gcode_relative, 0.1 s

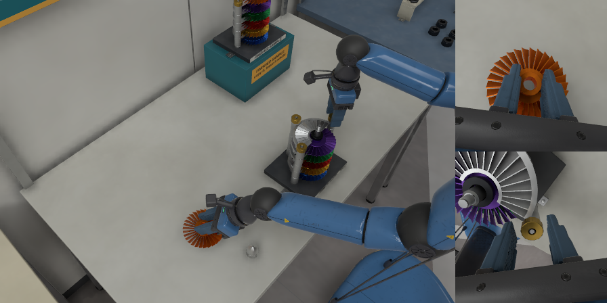R 491 -38 189, 0 0 -100, 71 -70 0, 41. L 569 411 77, 61 35 -71, 50 -87 0, 29. Base. Camera 179 725 1004, 43 -45 -78, -73 -68 -1

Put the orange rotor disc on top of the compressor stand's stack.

T1 G91 G1 X-0.3 Y0.5 Z0.7 A0.0 B0.0 C12.8 S37.9
T2 G91 G1 X0.0 Y0.0 Z0.0 A0.0 B0.0 C0.0 S0.0
